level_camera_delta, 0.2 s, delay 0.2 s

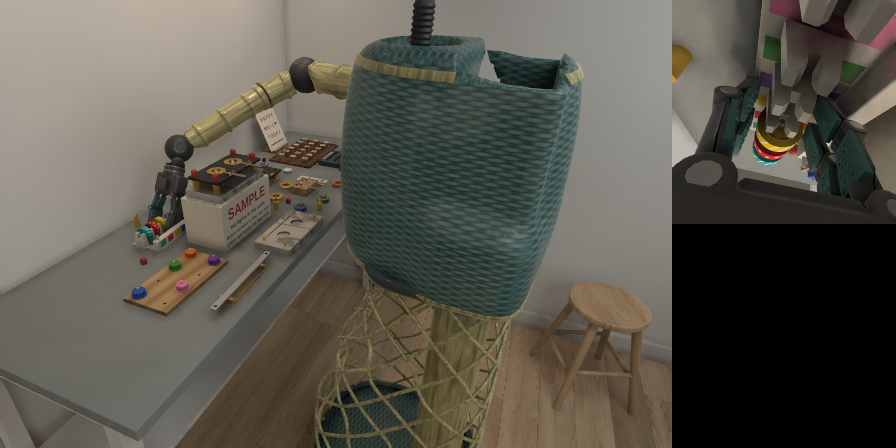R -525 683 1229, -19 85 -50, 94 0 -35, 54. Base. Camera 1575, 1 49 87, 100 -2 0

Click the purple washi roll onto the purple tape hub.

R500475500
